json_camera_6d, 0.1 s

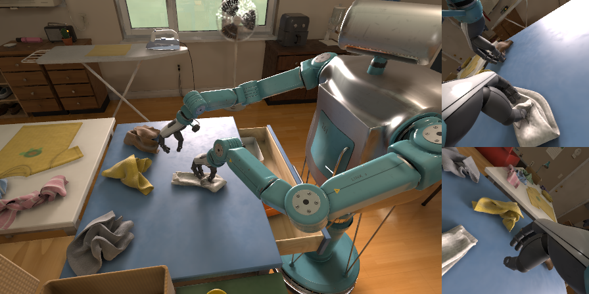R -193 9 940, 1 78 63, -100 4 -4, 26, tips 15 26 124, 21 67 125, 4 67 126. L -57 112 881, 0 78 63, 83 36 -44, 25, tips 15 -27 124, 21 -67 125, 4 -67 125. Base. Camera 785, 1 -78 -63
{"right": {"position": [-0.193, 0.009, 0.940], "rotation": [0.057, 0.628, -0.776, -0.998, 0.043, -0.039], "gripper": 0.026, "thumb": [0.015, 0.026, 0.124], "index": [0.021, 0.067, 0.125], "middle": [0.004, 0.067, 0.126]}, "left": {"position": [-0.057, 0.112, 0.881], "rotation": [0.565, -0.516, 0.644, 0.825, 0.356, -0.439], "gripper": 0.025, "thumb": [0.015, -0.027, 0.124], "index": [0.021, -0.067, 0.125], "middle": [0.004, -0.067, 0.125]}, "base": [0.000, 0.000, 0.000]}

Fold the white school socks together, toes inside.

{"right": {"position": [-0.193, 0.009, 0.940], "rotation": [0.057, 0.628, -0.776, -0.998, 0.042, -0.039], "gripper": 0.026, "thumb": [0.015, 0.026, 0.124], "index": [0.021, 0.067, 0.125], "middle": [0.004, 0.067, 0.126]}, "left": {"position": [-0.059, 0.111, 0.882], "rotation": [0.565, -0.515, 0.644, 0.825, 0.357, -0.438], "gripper": 0.027, "thumb": [0.015, -0.023, 0.124], "index": [0.021, -0.065, 0.125], "middle": [0.004, -0.066, 0.125]}, "base": [0.000, 0.000, 0.000]}
